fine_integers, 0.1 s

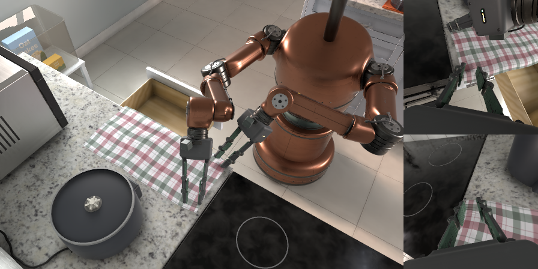R 1006 -83 949, 65 35 -67, 47 -88 0, 32. L 836 -78 950, 62 -33 -71, -47 -88 0, 32. Camera 1342 188 1817, -50 -35 -79, -56 83 -1
100629,-8273,94878,-26290,-6493,-11582,3218,83571,-7775,95048,26641,-6678,10988,3208

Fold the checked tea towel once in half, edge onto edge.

100644,-8176,94063,-26270,-6507,-11609,3218,83578,-7826,94182,26618,-6582,11025,3209
